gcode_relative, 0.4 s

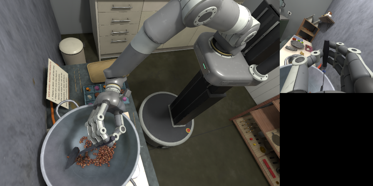R 622 392 437, 15 98 11, 82 -19 54, 10, tips 0 -19 176, 30 15 178, 0 14 177, -30 13 178. Base. Camera 615 505 950, -21 -47 -86, -98 11 18

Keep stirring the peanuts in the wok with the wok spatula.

G91 G1 X3.1 Y1.0 Z-3.0 A1.6 B-1.0 C-0.2 S0.0
